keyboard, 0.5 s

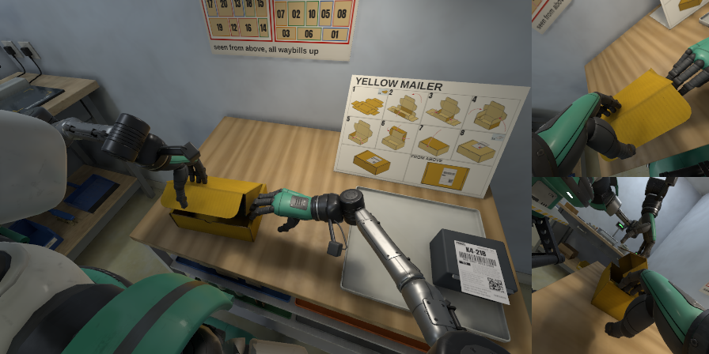R -45 551 347, -56 82 15, -79 -58 20, 70, tips 15 4 125, 21 89 125, 4 90 125, -13 90 122, -28 91 109. L -219 441 374, -5 98 -19, -24 -20 -95, 76, tips 15 -6 125, 21 -98 126, 4 -96 125, -12 -94 122, -28 -95 107. Base. Camera 1392, -7 73 68, 100 9 0

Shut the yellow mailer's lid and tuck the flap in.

R> x15 L> d1 f7 w6 i2 x18 thumb 0 -10 -1 index 0 8 1 middle 0 6 0 ring 0 4 0 little 0 2 1
